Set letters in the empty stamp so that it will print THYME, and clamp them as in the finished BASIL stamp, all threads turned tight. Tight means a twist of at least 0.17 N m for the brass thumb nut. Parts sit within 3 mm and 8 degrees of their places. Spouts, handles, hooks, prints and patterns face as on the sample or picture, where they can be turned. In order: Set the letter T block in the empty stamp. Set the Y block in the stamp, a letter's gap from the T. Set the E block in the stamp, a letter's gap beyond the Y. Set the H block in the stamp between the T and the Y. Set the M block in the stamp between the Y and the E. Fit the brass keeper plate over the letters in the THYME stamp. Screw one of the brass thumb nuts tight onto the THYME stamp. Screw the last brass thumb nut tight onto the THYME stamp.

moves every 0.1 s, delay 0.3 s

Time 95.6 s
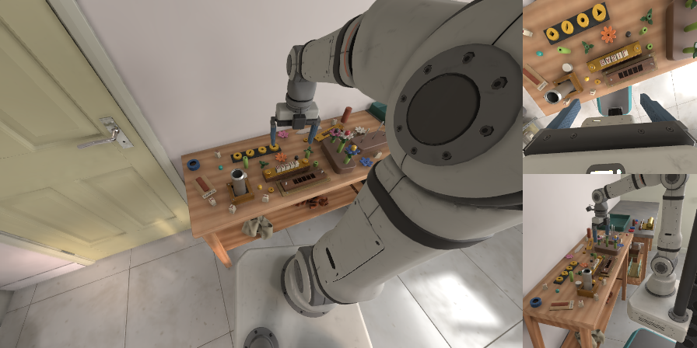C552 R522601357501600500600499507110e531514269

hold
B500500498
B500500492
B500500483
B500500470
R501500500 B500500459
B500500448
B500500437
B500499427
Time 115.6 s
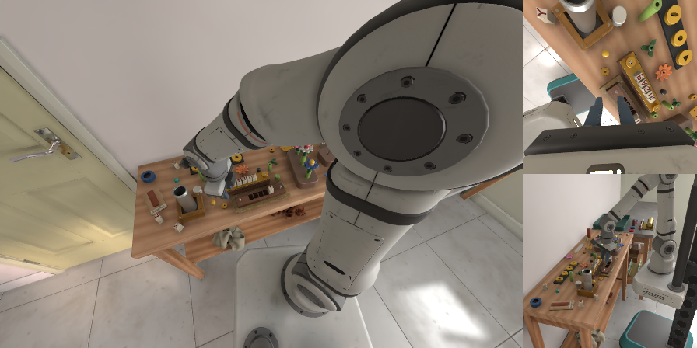C552 R466630327506599515509484598026e520515274

R476490489501482496500
R476490489501482495500
R476490489501481495500
R476490488500481495500
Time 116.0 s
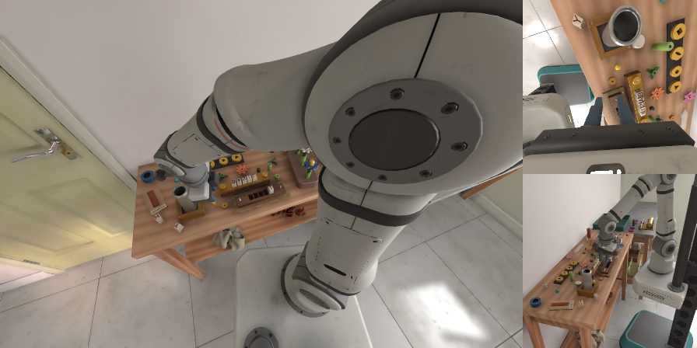C552 R457626322508598519484483597026e518515274

R476491488500482495500
R476494489501482495500
R476497489501481494500
R476500489500481494500
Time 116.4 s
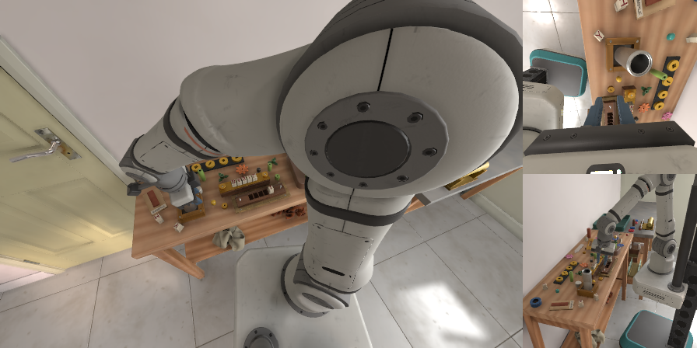C552 R446621318510597523456484588026e513516273

R476509489500482494500
R477520489500482494500
R476534489500482494500
R477544489500483494500
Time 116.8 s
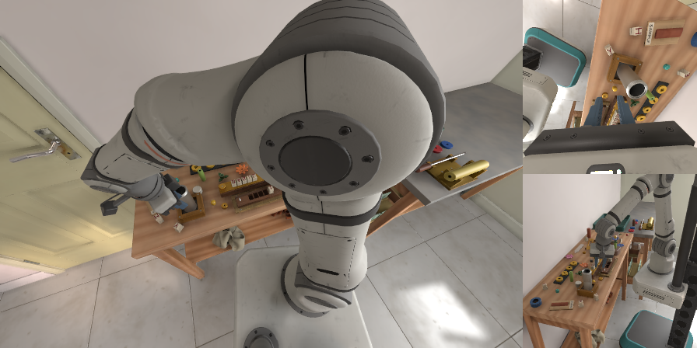C552 R435620312512596527430489570026e503518273

R479546490500485495500
R483543492500487496500
R490535495500492497500
R496527498500496499500
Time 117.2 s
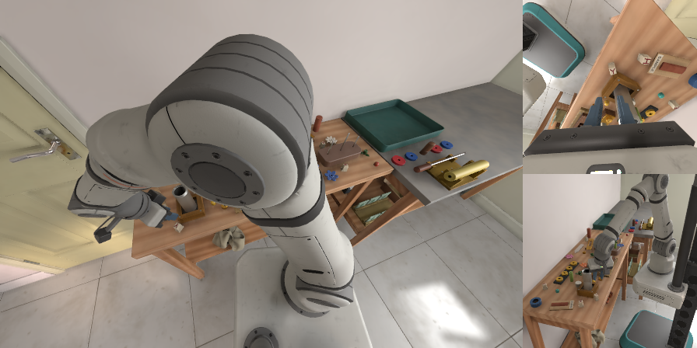C552 R425636307513594530413496550026e487525274

R499516499
R500508500
R500503500
hold
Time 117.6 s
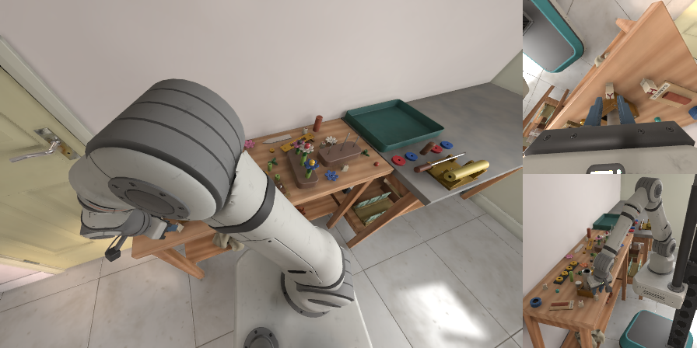C552 R421650306514594532408500540026e478530275

R500500500
hold
hold
R502504503
R503508506
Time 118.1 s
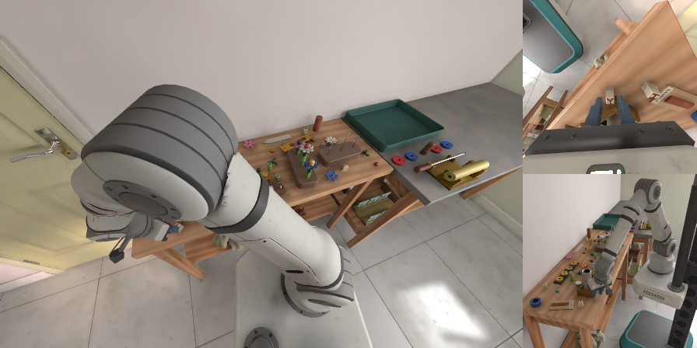C552 R421651306513594532408499540026e477530275

R503512507
R503512506
R502511505
R502510504
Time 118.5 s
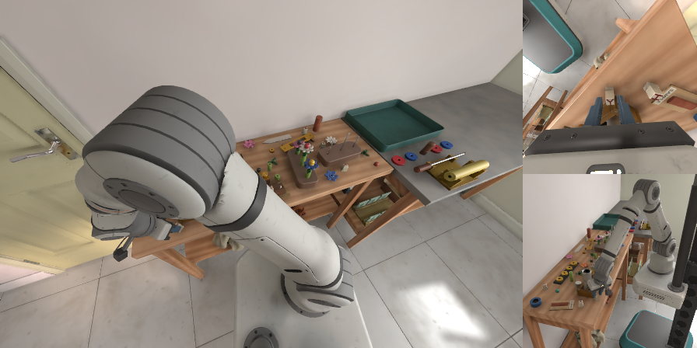C552 R421654307513594532408499540026e476532276

R501506502
hold
hold
R500500499500500500484
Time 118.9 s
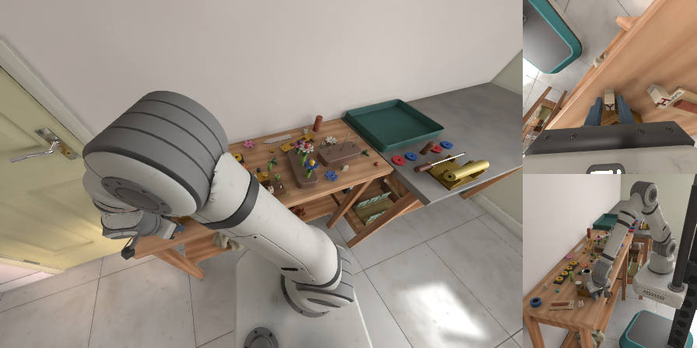C552 R422658309513594532408499540026e474533277

hold
hold
hold
hold
hold
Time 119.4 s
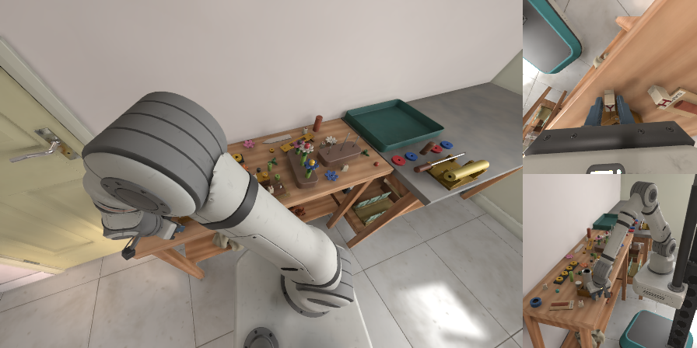C552 R422658309513594532408499540021e474533278

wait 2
R500489501
R500477501
R501462500500501500500
R503453501500502500500
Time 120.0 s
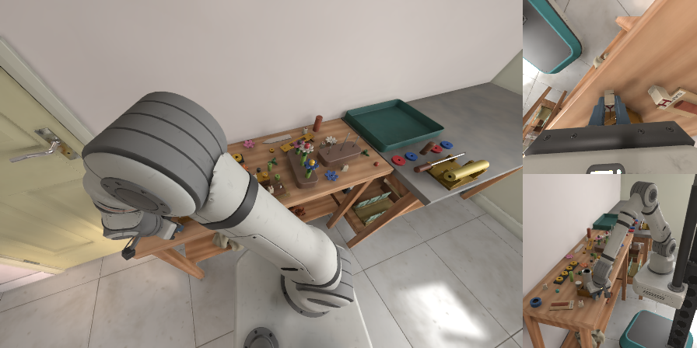C552 R422658309513594532408500540016e474533277

R506447502499505501500
R509446504498508503500
R512447506498511503500
R515450507498513503500
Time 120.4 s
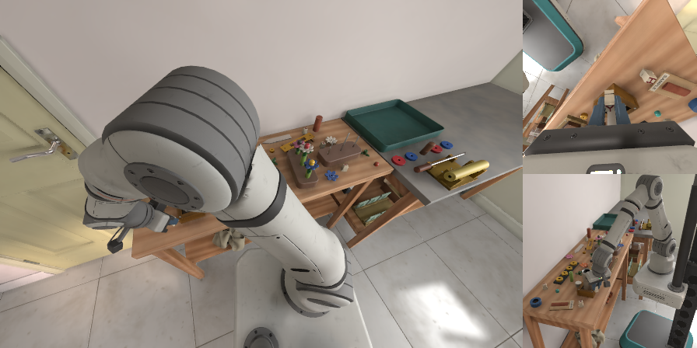C552 R423641309513594531409499542016e483527276

R517464507498516504500
R519479508498518504500
R520490509498518504500
R520496510498518504500
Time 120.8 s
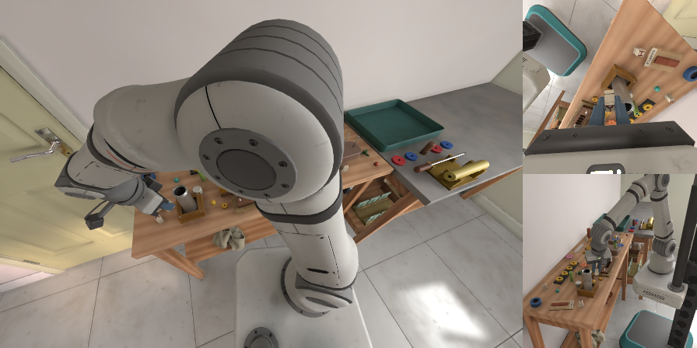C552 R429619312513596526418496557016e498520274

R521501509498519504500
R520504509497519503500
R520507509497518502500
R520509509498518502500
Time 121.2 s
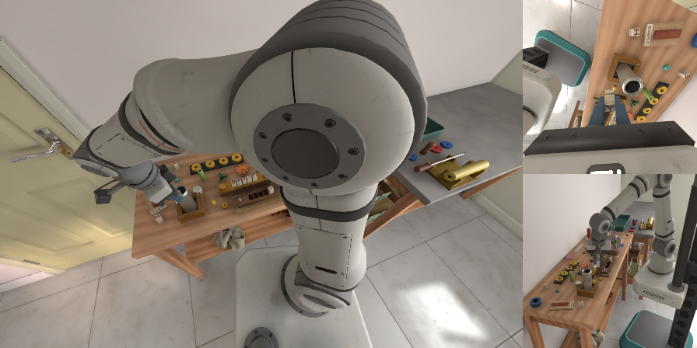C552 R437615316513597519437493578016e506517275

R520509509498518502500
R520509509498519502500
R520509509498519502500
R521509509497518501500
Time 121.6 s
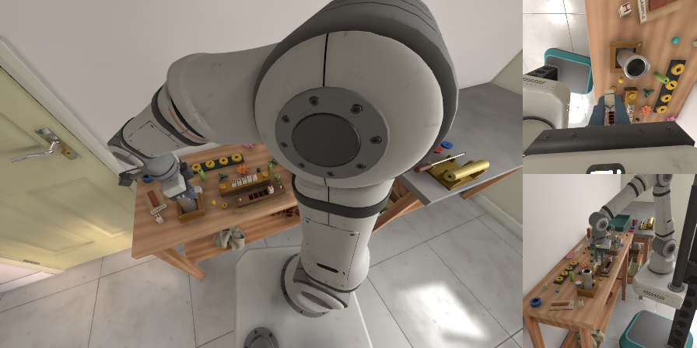C552 R447619320514599511464495593016e511517276

R521509509497518501500
R520509509498519501500
R520509509498519500500
R520509508497519499500
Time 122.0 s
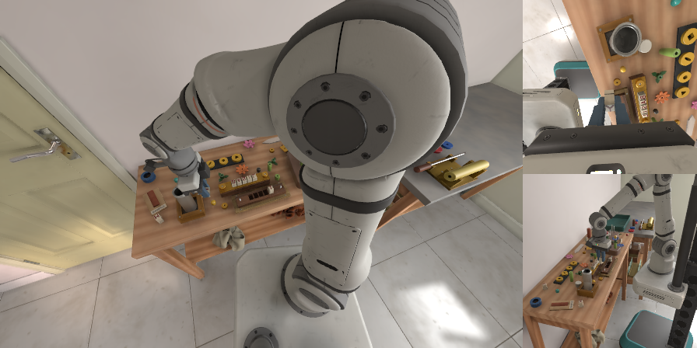C552 R455622323513599504488498599016e513516277

R520509509497518499500
R520509509498518499500
R521509508498519499500
R520509509497519498500
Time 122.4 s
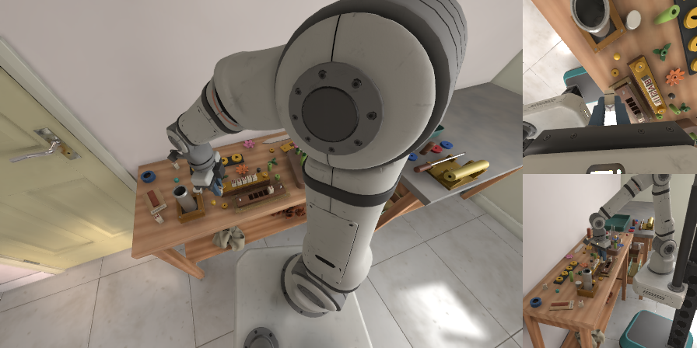C552 R464627327513599496517502599016e514516280

R520508509497518498500
R520509509498518498500
R521509508498519497500
R520509509497519497500
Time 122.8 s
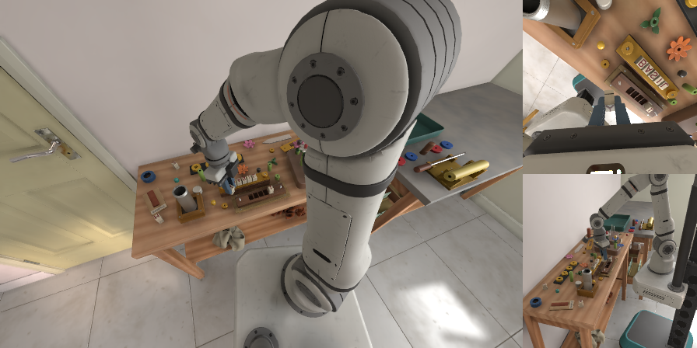C552 R473631331513598488546505588016e515517284

R520509509497518496500
R520508509497518496500
R520508509498518496500
R520509509498518496500
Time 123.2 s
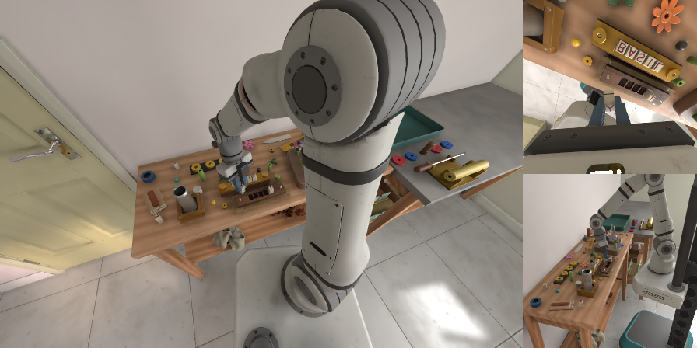C552 R481635335512597481567506574016e515518287

R521509509497518495500
R520509509497517495500
R517513508498515495500
R513517505499512496500
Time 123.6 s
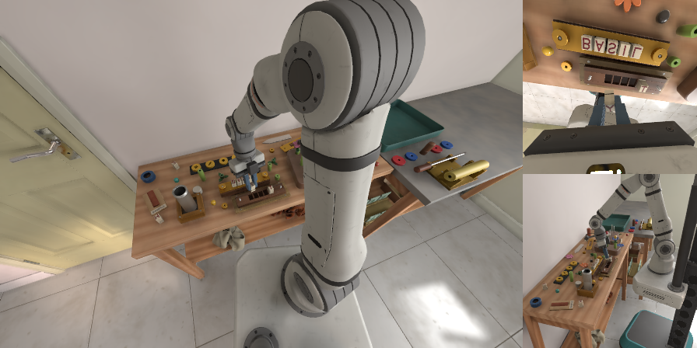C552 R490638339512596474585504553016e516519293

R507520503499506498500
R503520501500502499500
R500514500
R500507500500500500500
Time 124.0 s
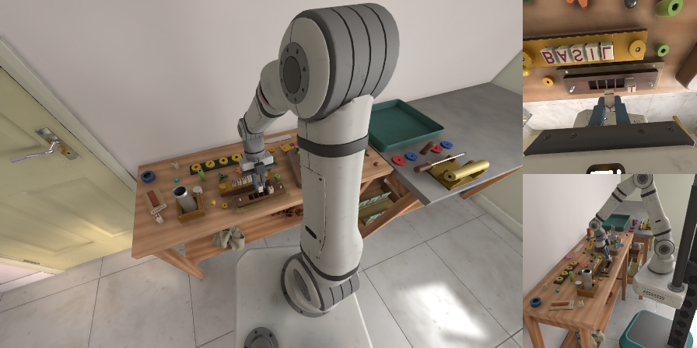C552 R496645342512594469594500535016e516522301

R500503500
hold
hold
hold
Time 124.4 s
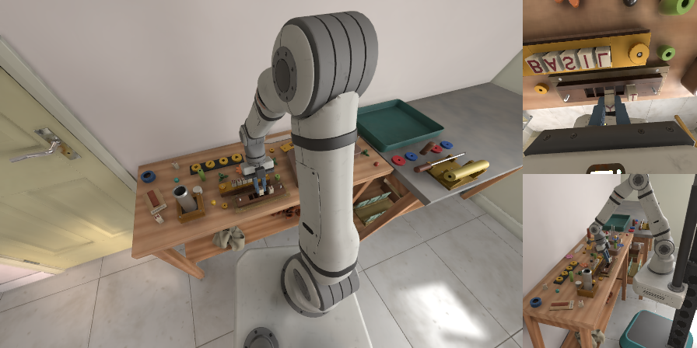C552 R497650342512594468594500534016e514524305

hold
R500502500500499500500
R500504500
R500505499500499500500
R500505499
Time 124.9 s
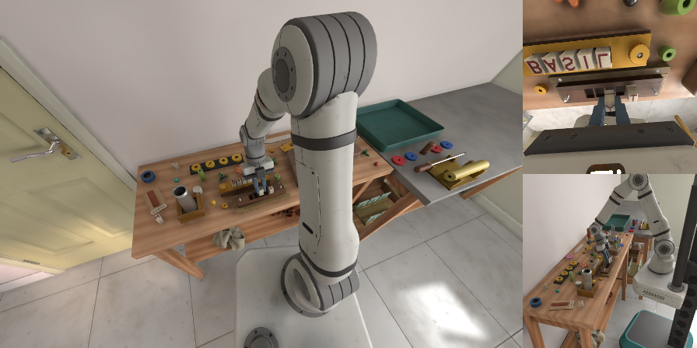C552 R497650342512594468594500534016e514524306

R500506500
R500506501
R500507500
R500505500
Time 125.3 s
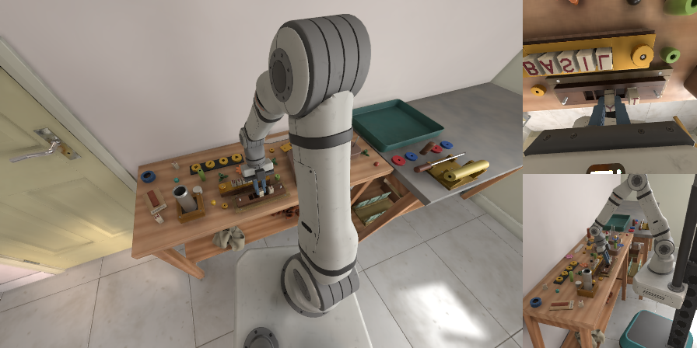C552 R497652342512594468593500536016e513525307

R500503500
R500501500
hold
hold
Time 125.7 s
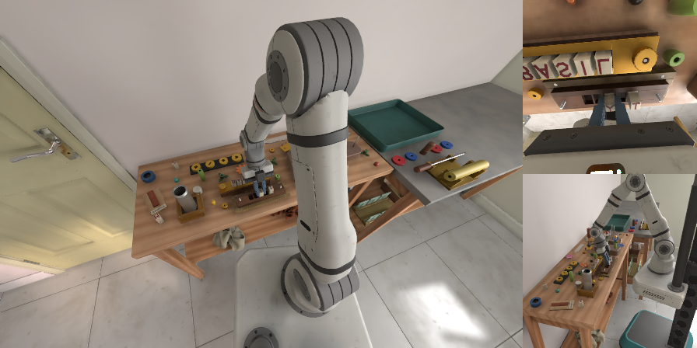C552 R497655342512594468593500535016e512526309

R500500500
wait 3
R500500500500500500510
R500500500500500500509
hold
hold
R500496500
R500488500
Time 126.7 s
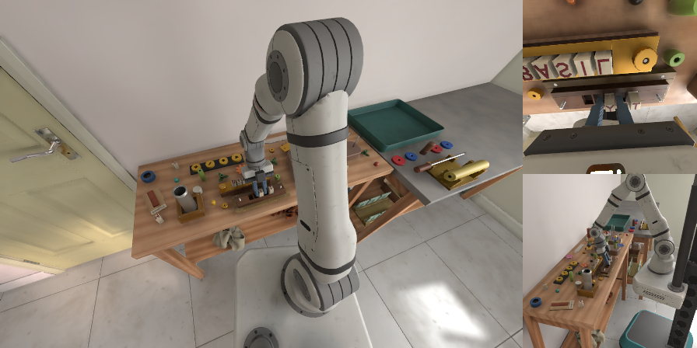C552 R497655342512594468593500535026e512526309

R495480502501499501504
R483476507502497502500
R470477511502495503500
R459485516502493503500
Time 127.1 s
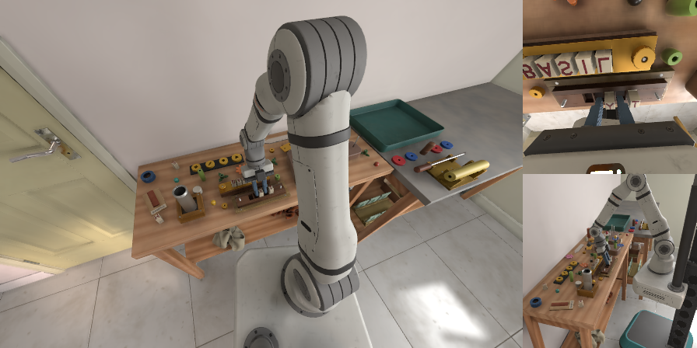C552 R497652341512594468593500535025e513525307

R453492518503492504500
R450496519504492504500
R451496519504492504500
R451497519504492504500
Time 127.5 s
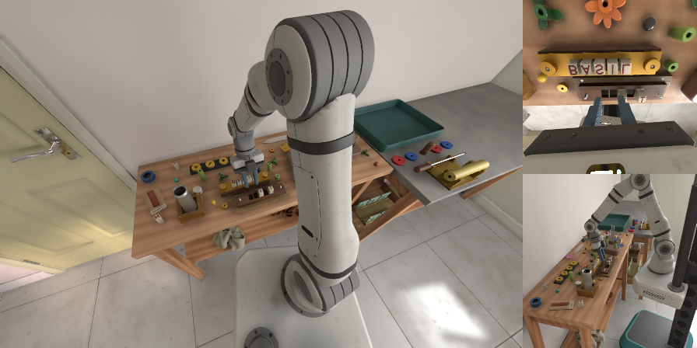C552 R482643347511596473590502543029e508525305

R451497519504492504500
R451497519504492504500
R451497519504492504500
R451497519504491504500
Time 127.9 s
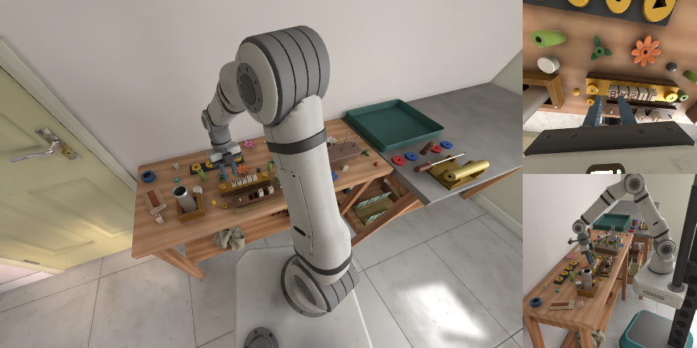C552 R464642354509597479585504553029e501528307

R451498519505491504500
R451500519505492504500
R451502519504492503500
R451504519504491503500
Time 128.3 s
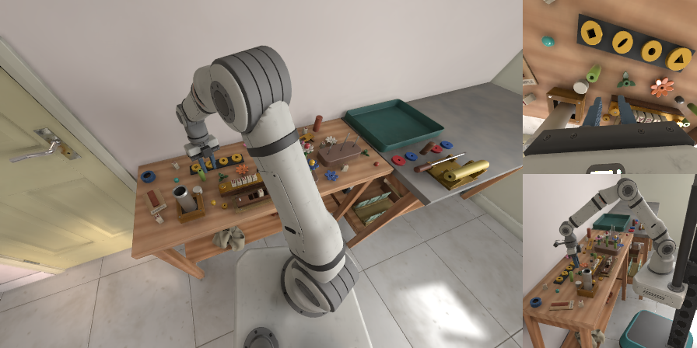C552 R443640363506599485577505564029e491535311

R451505520505491503500
R451506519505491503500
R453507518505492503500
R458509516504493502500
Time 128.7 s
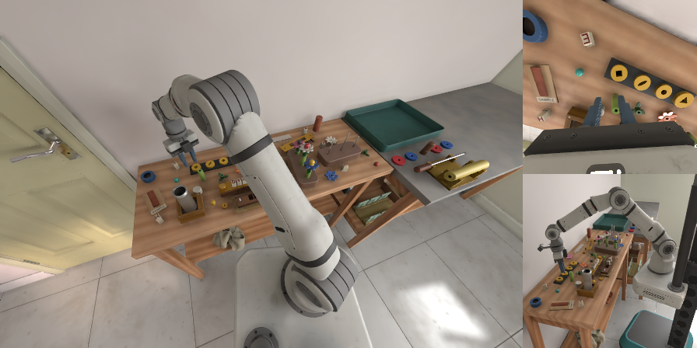C552 R421641371503600492568504573029e480545316

R469512513503495502500
R483516507502497501500
R495516502
R500511500
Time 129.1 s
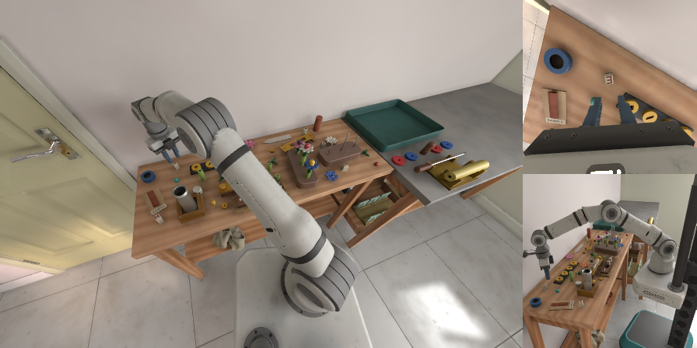C552 R401644379501600499559501581029e468560321

R501505501
hold
R500501500
R500500499
